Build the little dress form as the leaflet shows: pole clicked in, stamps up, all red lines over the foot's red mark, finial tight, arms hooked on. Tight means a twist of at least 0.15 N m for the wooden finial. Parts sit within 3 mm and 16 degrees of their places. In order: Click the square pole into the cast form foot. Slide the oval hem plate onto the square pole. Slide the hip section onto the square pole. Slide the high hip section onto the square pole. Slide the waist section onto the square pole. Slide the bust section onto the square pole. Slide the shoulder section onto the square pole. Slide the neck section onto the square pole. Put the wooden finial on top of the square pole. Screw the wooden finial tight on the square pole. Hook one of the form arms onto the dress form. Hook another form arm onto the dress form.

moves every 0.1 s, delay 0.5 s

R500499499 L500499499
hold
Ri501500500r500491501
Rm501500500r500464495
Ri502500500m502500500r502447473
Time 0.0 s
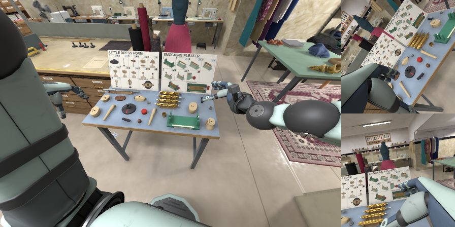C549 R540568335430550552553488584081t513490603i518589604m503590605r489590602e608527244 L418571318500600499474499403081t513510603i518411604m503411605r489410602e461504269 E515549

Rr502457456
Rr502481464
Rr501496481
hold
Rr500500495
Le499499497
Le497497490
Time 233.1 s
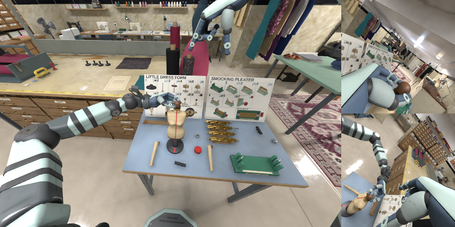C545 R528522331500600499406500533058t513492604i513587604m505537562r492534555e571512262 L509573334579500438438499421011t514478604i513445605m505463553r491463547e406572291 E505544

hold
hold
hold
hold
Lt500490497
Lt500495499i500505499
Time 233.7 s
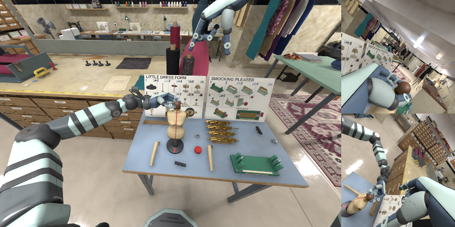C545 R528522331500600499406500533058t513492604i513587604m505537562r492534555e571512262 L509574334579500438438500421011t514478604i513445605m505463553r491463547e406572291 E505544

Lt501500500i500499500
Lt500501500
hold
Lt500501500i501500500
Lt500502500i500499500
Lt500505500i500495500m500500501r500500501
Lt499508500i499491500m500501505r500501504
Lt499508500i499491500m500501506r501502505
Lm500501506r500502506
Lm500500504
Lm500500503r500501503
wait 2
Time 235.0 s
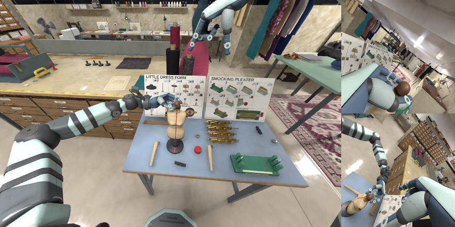C545 R528522331500600499406500533058t513492604i513587604m505537562r492534555e571512262 L510574334579500438438500421020t513483604i513438605m505463555r491464548e406572292 E505544

Lr500500501
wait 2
R498504499500496500500t500502500i500499500 L493499505
R494510499500491500500t500505501i500495501 L484499511
R489521501500487500500t500508501i500492501 L473500516501499501500
R484531502501484500500t500510500i500491500 L466502515501497503500
R480538502501484500500i500490500 L466507508503493507500
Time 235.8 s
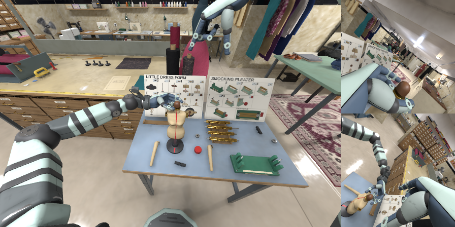C545 R528522331500600499406500533058t513492604i513587604m505537562r492534555e571512262 L510574334579500438438500421028t512489604i513432605m505464562r492466555e406572292 E505544

R479541501500485500500t500506499i500490500 L471513498505489510500
R480544501500485500500t500504499i500489500 L479519491506488512500
R481545501501486500500t500507500i500495500 L486525489506488513500
R483545502500489500500t500509500i500495500 L493530490506488513500
R485542503500493500500t500503500i501496500 L498534491506488513500
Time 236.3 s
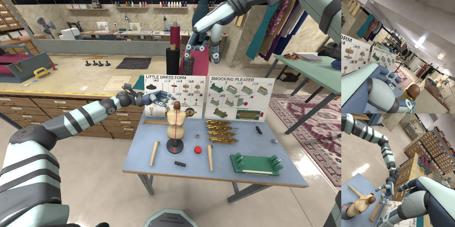C545 R524530332500600500401500516046t513499606i513579605m505537562r492534555e572514266 L499574340580502440440499420028t512489604i513432605m505464562r491466556e403572289 E505544

R490535502500496501500t500498500i500499500 L502537490506488513500
R496525499t500499500i499500500 L506537489505489513500
R500513498t500504500 L510531487505489513500
Rt500507499i501493499m500500499 L512523487505490512500e501501502
Rt499501500i501500500m499500500 L511511488504492510500e502499503
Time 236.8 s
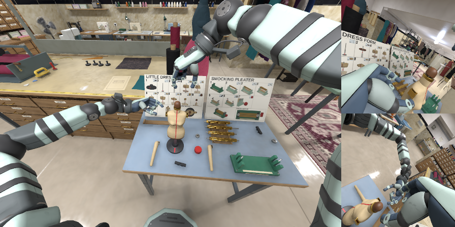C545 R513553333501600500400501491029t513510605i513567605m505537562r492534555e571519273 L489586339588524459459497409028t512489604i513432605m505464562r491466556e393567278 E505544

Rt499501500i500499500m500500501 L509500491503495507500
Ri500503500m500500501 L506496495502497504500
Rt500501500
hold
hold
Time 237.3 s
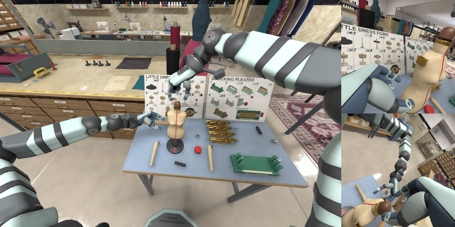C545 R510564334500600500401500487024t513513605i512563605m505537562r492534555e571521275 L492604334586547480478499402028t512489604i513432605m505464562r491466556e391568275 E505544

hold
Ri499500500 Lt500503501i500497501m500500504r500500501
Lt500509501i502490501m499495519r500501511
Lt500516500i504485500m498476537r499493531
Lt500518499i503485499m499456537r498463544
Lt500513498i502489498m501456523r498448535
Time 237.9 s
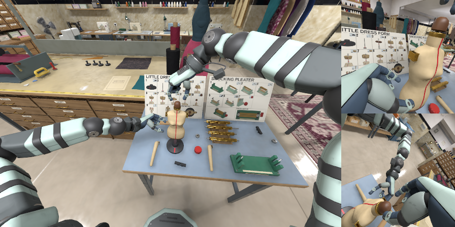C545 R510564334500600500401500487024t512514605i513564605m505537563r492534555e571521275 L494604332584553486483500401028t512489604i513432605m505464562r491466556e392566276 E505544

Li502494498m499470506r499456515
R501500498 Lm500484500r500475500
Lr500489498
R501501499 L502500499t500498501i500501500m500502500r500498499
R502510500 L508504504500499501500t500496501i500502500r500503499
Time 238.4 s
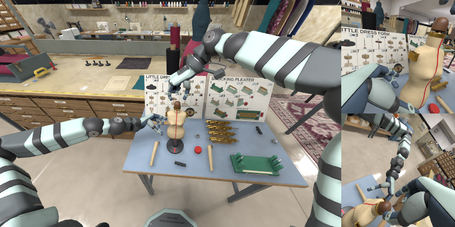C545 R510564334500600500401500487024t512514605i512564605m505537563r492534555e571521275 L494604332584553486483500401076t512508604i516414605m504426605r490437602e392566276 E505544

R502519501 L514509508t500496501
R503520502 L516517509i500498499m500499500
R503516501 L516523507501501500500t501493502i500499500m499500500
R501509499 L519521500t500499500i500496499m500501500
L523516494i500495499m500501500
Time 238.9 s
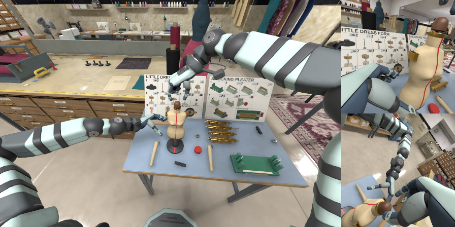C545 R510566334500600500401500487024t512514605i512564605m505537563r492534555e571521276 L496605333584553486484500401080t512509604i517417606m504415605r489414603e393566278 E505544

L522511493t500497501i500499500m500503500
L519510494t500501500i500499500m500501500
L515508496t500498500i500499500
L510506497t500495500i500501500m500501500
L505503498t500502499i500500499m500499500
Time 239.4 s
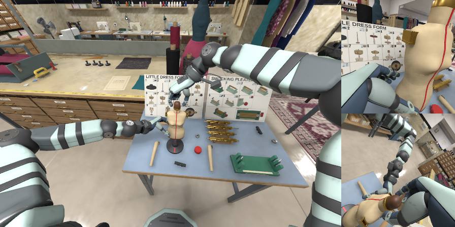C545 R510573335500600500401500487024t512514605i512564605m505537563r492534555e572522276 L504614335583553486483500401074t513503605i517417606m503416605r490416602e398569284 E505544

Lt500501500i500499500m500501500
L501499499500501500500t500505499i500499499m500499500
R501499498 Li500501500
Li500502500
hold
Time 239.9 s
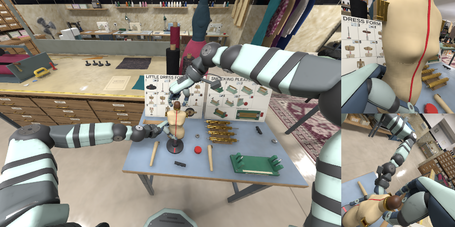C545 R510573335500600500401500487024t512514605i512564605m505537563r492534555e571522276 L511619334583553486483500401071t513500605i517417606m503417605r490416602e404571290 E505544

Li501497498
Lt500496500i501493498m500503500r500504500
Lt500492500i500493498m500507500r500508500
Lt500490500m500510500r500510500
Lt500489500m500511500r500511500
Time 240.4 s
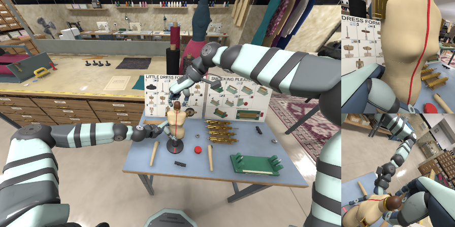C545 R510573335500600500401500487024t512514605i512564605m505537563r492534555e571522276 L512619334583553485482500402075t512505604i517420607m503416605r490416602e405571291 E505544

Lt500495500m500505500r500506500
Lt500495500m500500499r500505500
Lt500495500i500501500m500501499r500497500
Lt500489500i500505502m500503500r500496500
Lt500485499i500507502m500505500r500497500
Lm500506500r500500501
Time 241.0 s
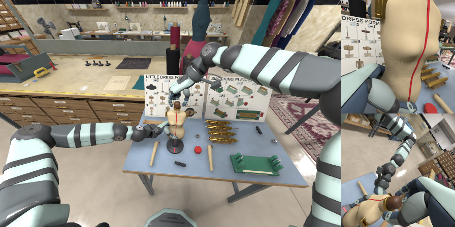C545 R510573335500600500401500487024t512514605i512564605m505537563r492534555e571522276 L512619334583553485482500402061t513494604i517414605m503427606r490428602e405571291 E505544

Lm500508500r500502500
Lm500508499
hold
Lt500487499
hold
hold
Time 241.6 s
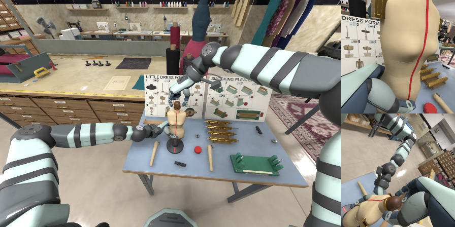C545 R510573335500600500401500487024t512514605i512564605m505537563r492534555e572522276 L512619334583553485482500402056t513491605i517420607m503425605r489425602e405571291 E505544

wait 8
Rt500503500i500497500 L501500500
R500500499t501506499i501496500m500500499
Rt501517496i502484497m500500498r500500498
Rt500501500i500499500m500500499r500500501
Rm500500501r500500501
Rt499494501m500500501
hold
Rt500499500
hold
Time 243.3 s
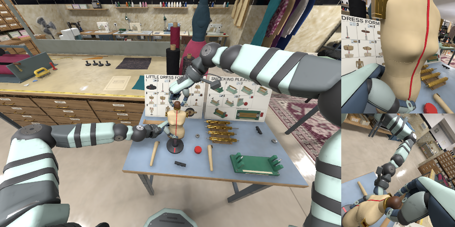C545 R510573335500600500401500487011t513523603i513557604m505537561r492534554e571522277 L512619334583553485482500402056t513492605i517421607m503426605r489426602e405571291 E505544

Rt500504500i500498500
Rt500505500i500496500
Rt500505500
Rt500504500i500496500
Rt500504500i500501500
Rt500501500i500499500
Rt501504499i501494499m500500499r500500499
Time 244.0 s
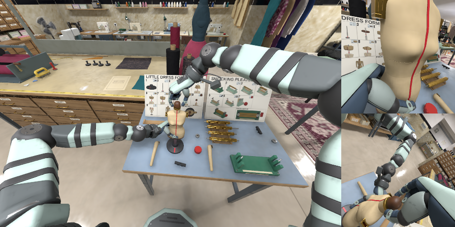C545 R510573335500600500401500487017t512519604i513560605m505536562r492534556e571522277 L512619334583553485482500402056t513492605i517421607m503426605r489426602e405571291 E505544

Rm500500497r500500497 Lt499486499i500501500m501507500
Rt500506499
Rm500500497
Rm500500497r500500498
Ri500494499r500500498 Li500499500
Rt500506498m500500497r500500498
Rt500507498i500493498r500501498
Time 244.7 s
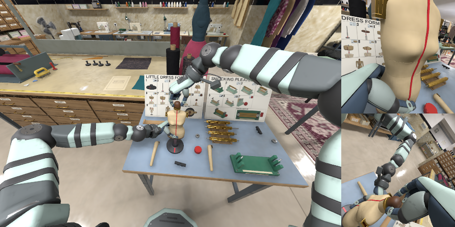C545 R510573335500600500401500487012t513523604i513557605m505537560r492534554e571522277 L512619334583553485482500402056t513492605i517421607m504426605r489426602e405571291 E505544

hold
Rt501508498i501492498m500501499r500501498
Rm500501499
Rm500501499
Rt500508498m500500499r500501499
Rm500500499r500501499
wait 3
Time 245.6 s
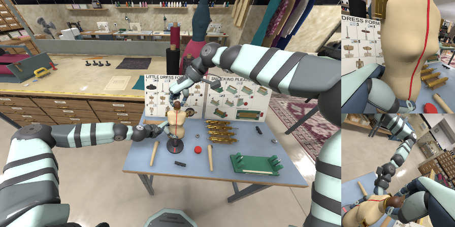C545 R510573335500600500401500487011t513524604i513557605m505538554r492535548e571522277 L512619334583553485482500402056t513492605i517420607m504426606r489427602e405571291 E505544

hold
Rt500509498i501491498m500500499r500500499
R501499500
hold
Ri501490498
Rt500510498
hold
Rt501512497i502488497
Rt500500499i500500499m500500501r500500501
Rt500495500i500505500m500500502r500499502
Rt496496500i503504500m500500503
Rt490499500i509501500r500499502
Rt486504500i513496500m500500502r500500502
Rt487507500i512493500
Rt495508500i506492500m500500501
